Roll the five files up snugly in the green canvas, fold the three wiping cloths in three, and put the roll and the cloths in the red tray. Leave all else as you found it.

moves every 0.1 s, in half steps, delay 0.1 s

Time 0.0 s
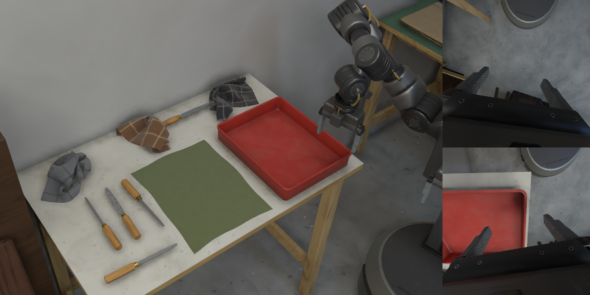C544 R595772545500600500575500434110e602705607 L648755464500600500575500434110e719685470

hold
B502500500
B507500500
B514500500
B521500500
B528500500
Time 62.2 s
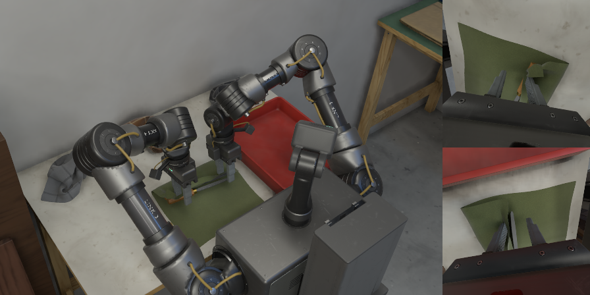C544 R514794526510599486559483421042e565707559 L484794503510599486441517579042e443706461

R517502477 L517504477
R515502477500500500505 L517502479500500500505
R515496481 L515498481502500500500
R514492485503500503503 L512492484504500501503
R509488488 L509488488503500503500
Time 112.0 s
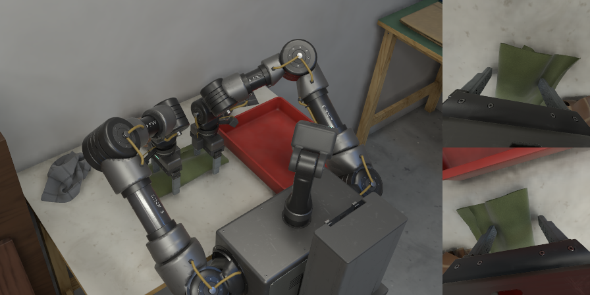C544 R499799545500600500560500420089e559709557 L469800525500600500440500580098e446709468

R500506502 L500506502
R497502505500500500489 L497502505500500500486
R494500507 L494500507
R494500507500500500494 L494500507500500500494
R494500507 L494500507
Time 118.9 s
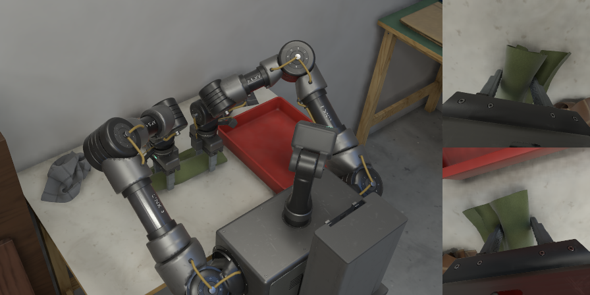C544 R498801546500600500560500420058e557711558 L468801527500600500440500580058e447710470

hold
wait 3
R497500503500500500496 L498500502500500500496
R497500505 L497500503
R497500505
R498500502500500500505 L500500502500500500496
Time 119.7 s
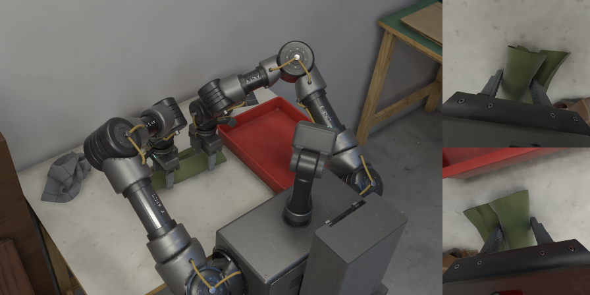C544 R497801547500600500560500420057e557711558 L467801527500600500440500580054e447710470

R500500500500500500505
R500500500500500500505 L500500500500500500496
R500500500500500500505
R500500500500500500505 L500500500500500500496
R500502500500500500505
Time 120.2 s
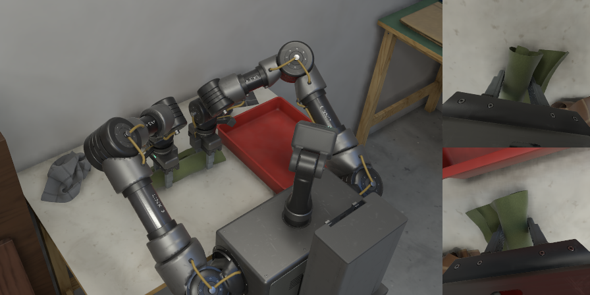C544 R497801548500600500560500420046e557711557 L467801527500600500440500580048e447710470

L500500500500498500496
R500502498498500500505
Re499496496
hold
hold
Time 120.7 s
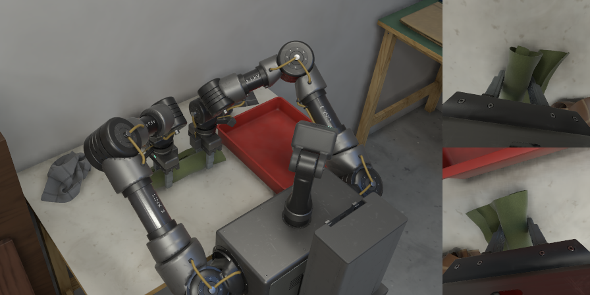C544 R497801548500600500560500420044e557711557 L467801527501600500440501580047e447710470

R500502500
R500500500
R500498500 L500496500
R500494500 L500494500
R500492500 L500490500
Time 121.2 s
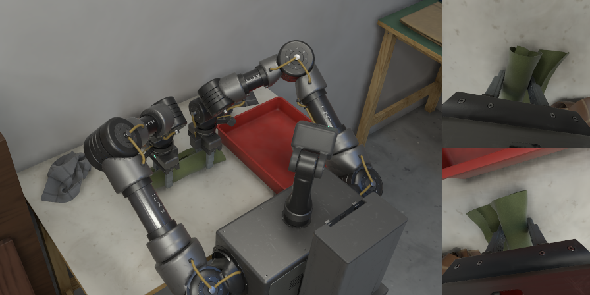C544 R497800548500600500560500420044e557710557 L467800527501600500440501580047e447710470

R500488498 L500488500502500500505
R500486498 L500486500
R500486500 L500486500
R500488500 L500484500500500500505
R500490500 L500488500
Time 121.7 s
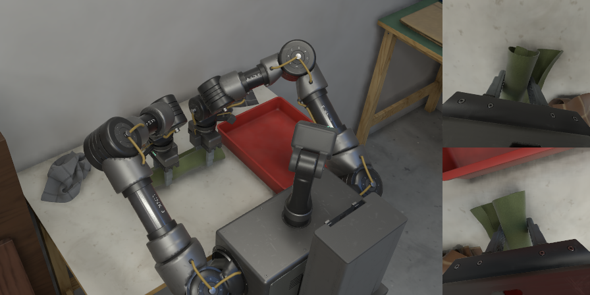C544 R497798548500600500560500420044e558709556 L467798527500600500440500580045e447709469

hold
R500496498
hold
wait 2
R500492500 L502490500
R500486500 L500484500
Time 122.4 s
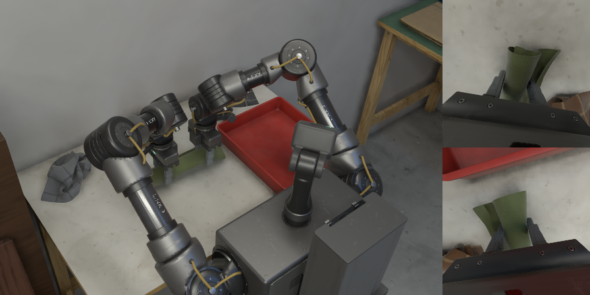C544 R497797548500600500560500420043e558708556 L467797527500600500440500580045e447708469

R500476500 L500476500
R500470500 L500470500
R500468500502500500505 L500466500
R500468500500500500505 L500468500500500502505
R500470502 L500470502500500502505e518480494
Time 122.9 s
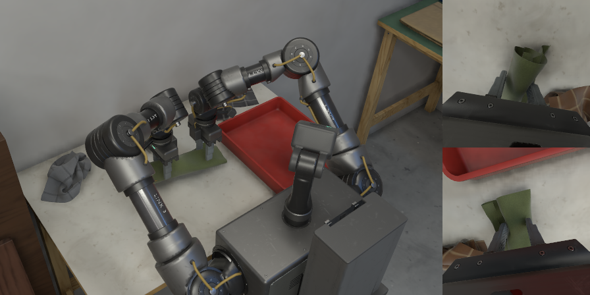C544 R497791548500600500560500420039e559706554 L467791527500600500440500580040e449705467

R499470504500500500496 L499472504e518480494
R497470503 L497470503500500500505e516484493
R497470503 L497470503500500500505e514488493
R497476503 L497476503500500500505e511490496
R498484502 L498484502e507492497
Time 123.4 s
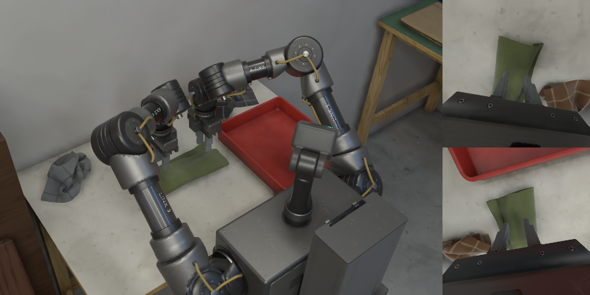C544 R497783549500600500560500420030e560702550 L467783528500600500440500580030e453701466

R500492502 Le504496499
R500498500500500500503 L500498500
hold
hold
R500498500500500500496
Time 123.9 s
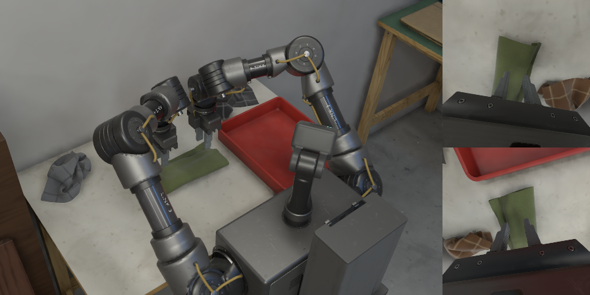C544 R496781549500600500560500420032e561701549 L466781528500600500440500580028e454700465

hold
hold
hold
R500504508 L491502502500500500503
R498508518500500500497 L483504504500500500496
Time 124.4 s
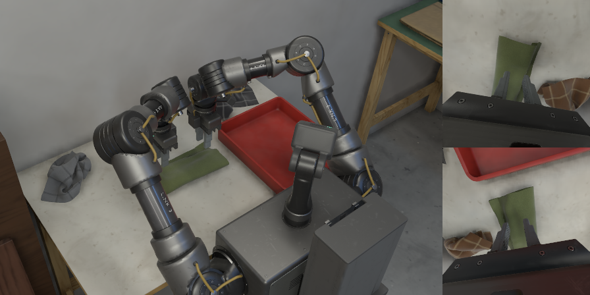C544 R496781549500600500560500420029e561701549 L466781528500600500440500580028e454700465

R495514530500500500507 L472510508
R492518535 L465516511500498500494
R490522537 L464522514500500500504
R486526534 L469526518500500500500
R485528531 L475530521
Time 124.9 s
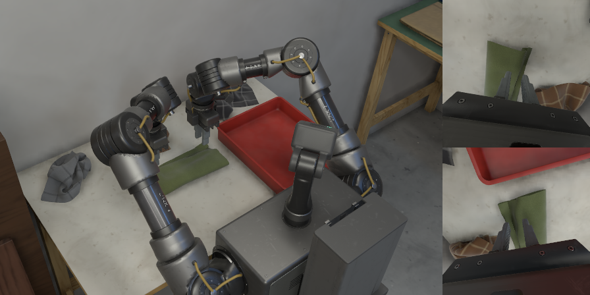C544 R495785557500600500560500420026e559704552 L459785531500600500440500580022e452703467

R484532527 L481532522
R483534523 L485536521
R486538517e480520506 L488538516
R493540511 L494542509
R498540502 L498542502
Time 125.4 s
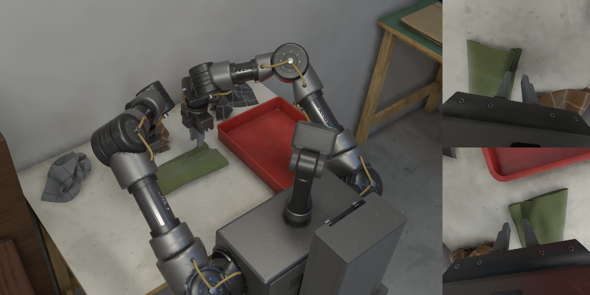C544 R491794563500600500560500420026e554710554 L454794536500600500440500580022e451709473

R500534498 L500534500
R500526500 L500524500
R500516500 L500516500
R500510500 L500510500
hold
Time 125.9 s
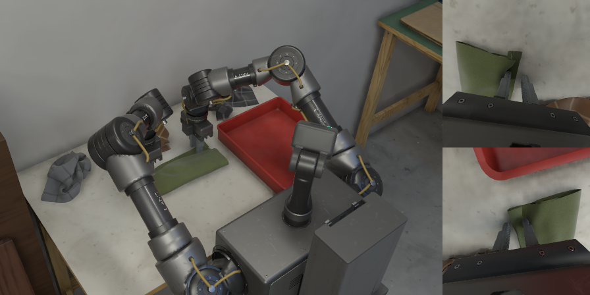C544 R491801563500600500560500420026e553714556 L454801536500600500440500580022e448713474

R500504500 L500504500
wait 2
R500504500500500498493 L500504500500500500494
hold
R500504500500500500500
hold
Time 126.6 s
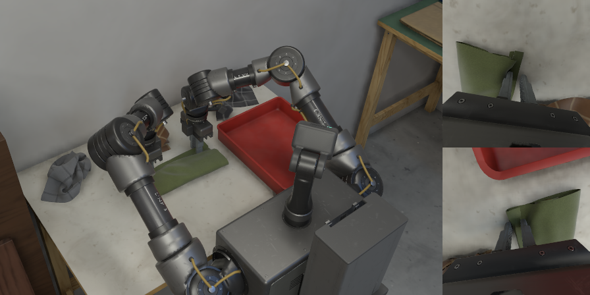C544 R491801563500600500560500420020e552714556 L454801536500600500440500580016e448714474

R500504502500500500492 L500504500500500500495
hold
hold
L500504502
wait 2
R500504500500500500504 L500504500500500500497
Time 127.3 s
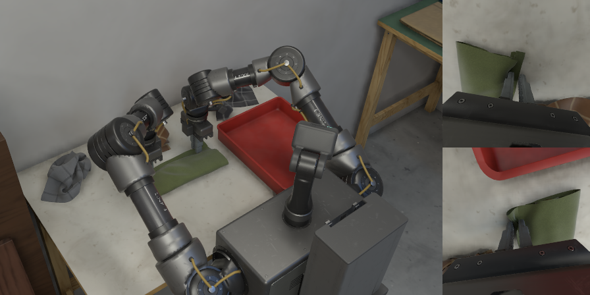C544 R491801563500600500560500420012e552714556 L454801536500600500440500580012e448714474

hold
L500504502500500500504
R500504500500500500497
hold
L500504500
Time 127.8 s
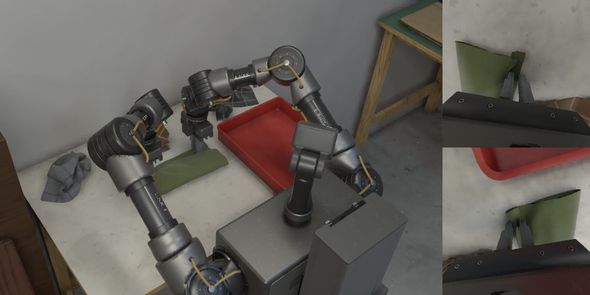C544 R491801563500600500560500420013e552714556 L454801536500600500440500580011e448714474

hold
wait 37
R500504502500500500495 L500504500500500500496
hold
hold
hold
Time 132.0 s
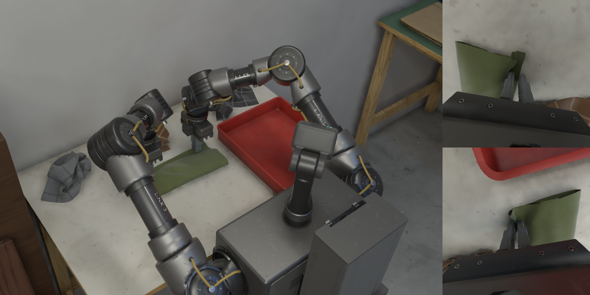C544 R491801563500600500560500420008e552714557 L454801536500600500440500580005e448714474

hold
hold
L500504500500500500495
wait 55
L498504502
R497502503 L497504503
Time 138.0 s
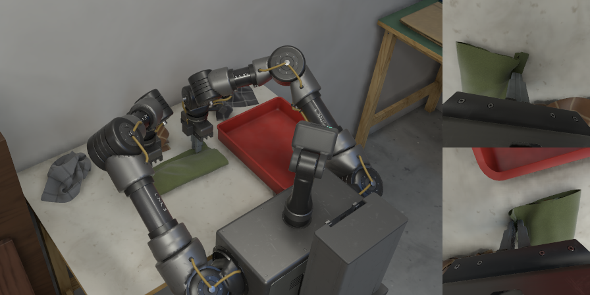C544 R491801563500600500560500420008e553714557 L455801536500600500440500580000e447714474

R495500505 L497504505
R494498509 L494504507
R492496510 L492504508
R491494512 L492504510
R489492514 L491504512
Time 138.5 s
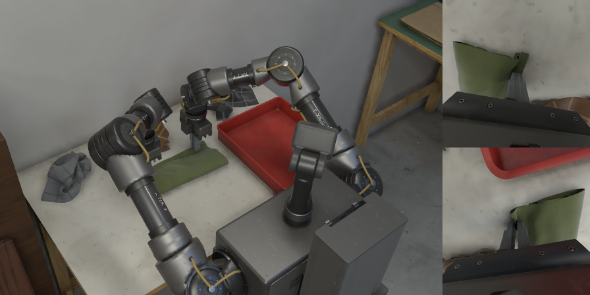C544 R490801564500600500560500420007e551714556 L454801537500600500440500580000e448714475

R488492516 L489504512
R488492518 L489504514e512500509
R488492518 L489504514e512502511
R488492518 L489504514
R486492517 L489504514
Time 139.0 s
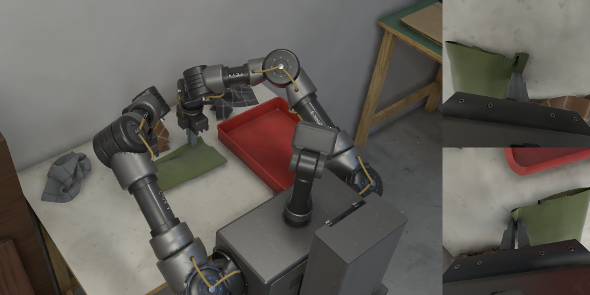C544 R487798568500600500560500420007e549715554 L451801540500600500440500580000e450715477

R488492516 L489504514
R489494514 L491504512
R491494512 L492502510e500514510
R494496509 L494504509e496516509
R494496507 L495504505
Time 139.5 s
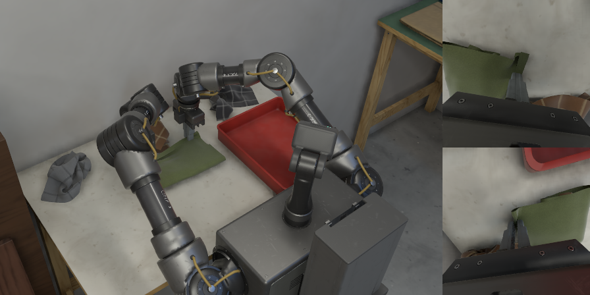C544 R484797572500600500560500420007e545716552 L449801543500600500440500580000e452717480

hold
R497500503 L498504502
hold
hold
hold
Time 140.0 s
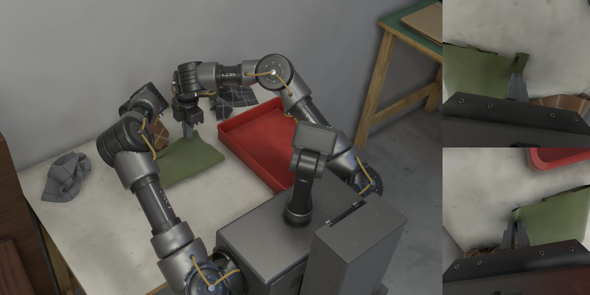C544 R483796573500600500560500420007e544716551 L449801544500600500440500580000e451718480

hold
hold
hold
hold
hold
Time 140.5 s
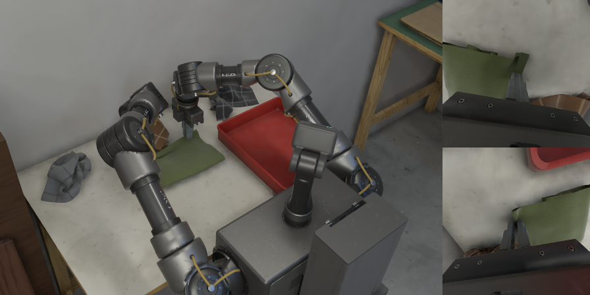C544 R483796573500600500560500420007e544716551 L449801544500600500440500580000e451718480

hold
hold
hold
L498504502
R497500503 L497504503
R494498507 L497504505
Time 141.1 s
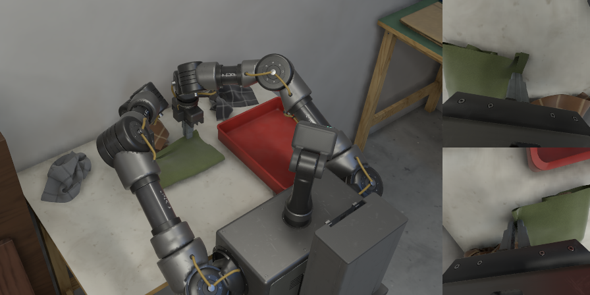C544 R483796573500600500560500420007e544716551 L448801544500600500440500580000e451718480

R492496508e488510497 L494504507
R491496512 L494504507
R489496514 L492504508
R488496516 L492502510
R488494516 L492502510
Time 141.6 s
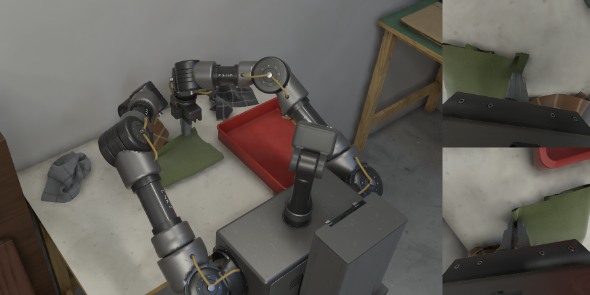C544 R481795575500600500560500420007e542718550 L447801545500600500440500580000e452719482

R488494516 L493504511
R489494514 L494504509
R491496512 L492502508e500514510
R491496512 L492504506e498516510
R494498509 L495504505
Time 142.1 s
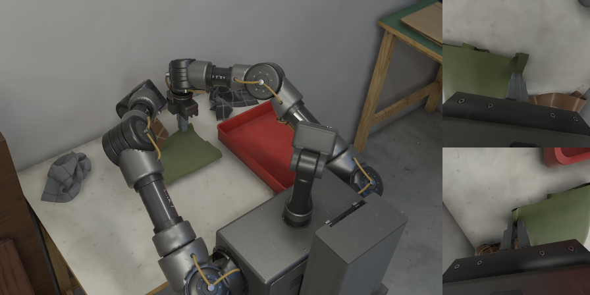C544 R479794578500600500560500420007e537720547 L446801547500600500440500580000e454720484

R497498505
hold
hold
R500500502
hold
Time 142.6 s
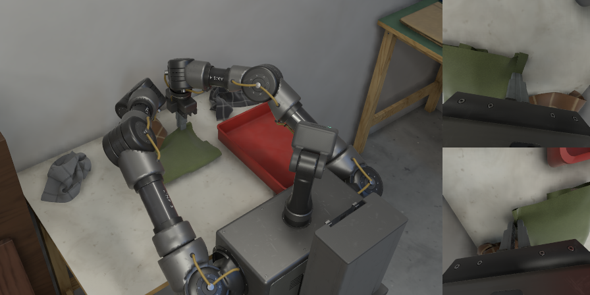C544 R478793580500600500560500420007e536721546 L445801548500600500440500580000e454722485

hold
hold
hold
hold
hold
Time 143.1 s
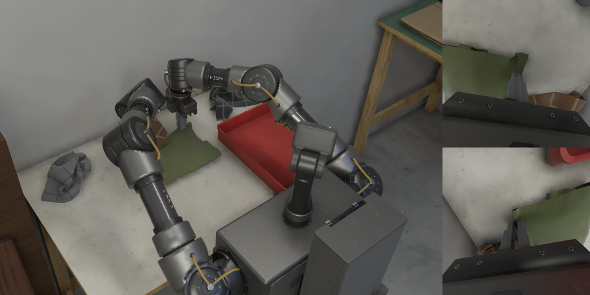C544 R478793580500600500560500420007e536721546 L445801548500600500440500580000e454722485

hold
hold
R500508498500500500503 L500496500500500500514
R503512495500500500524 L502486498500500500519
R507500489 L505474495
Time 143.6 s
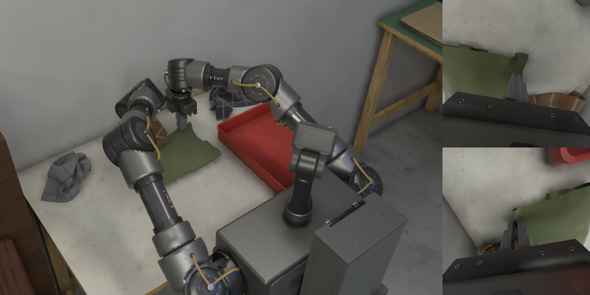C544 R478793580500600500560500420007e536721546 L445801548500600500440500580000e454722485

R510482484500500500528 L510464492500500500536
R512472476 L515462487
R514474472500500500515 L520466484500500500525
R517478471 L522472482
R517480469500500500512 L525476481500500500519
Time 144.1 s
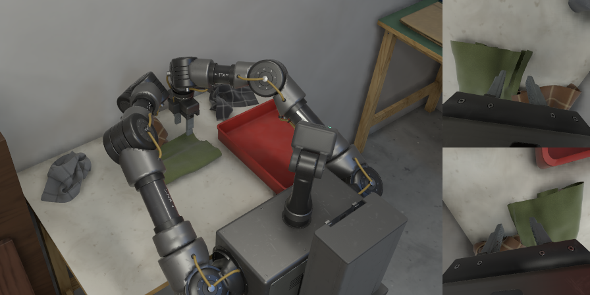C544 R480790575500600500560500420061e540716547 L448793546500600501440500580050e455716482

R518484467 L528478477
R520488466500500500511 L530484476498500500518
R520494466 L530492476
R520500466498500500510 L530500474500500500515
R518502465 L529504472
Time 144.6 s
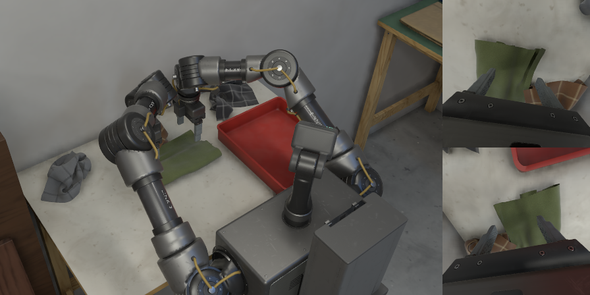C544 R485787567499600501560501420084e547711549 L455789541500600500440500580085e454711477

R518504465498500498509 L529504472500500500507
R520506466 L528508474
R520512466500500500500 L526514475
R519516469 L519524480
R516522473 L511532486
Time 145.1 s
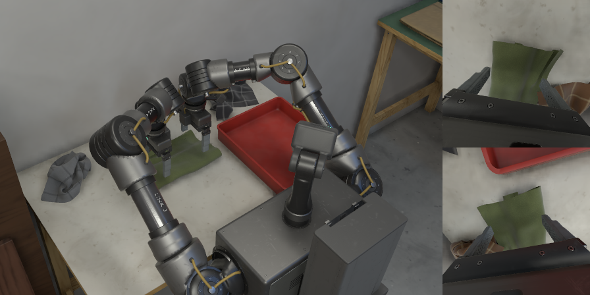C544 R490788558500600500560500420103e553709552 L462790534500600501440499580105e449711472

R512530482 L504540493
R507536489498500500505 L500540498e490516508
R503538497 L500532500
R502538498 L502520500
R502532498 L502512500
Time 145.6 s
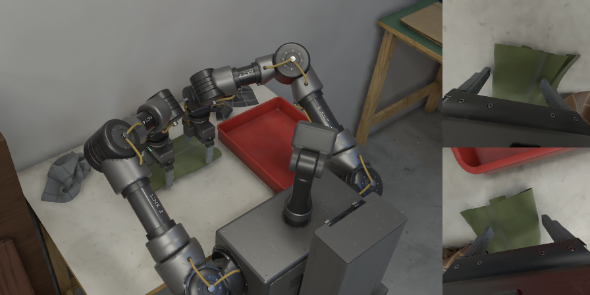C544 R492796554500600500560500420104e554712557 L463799532500600500440500580105e445714473

R500522498500500500497e498506502 L500504500
R500510500e498500498
R500502500
hold
hold
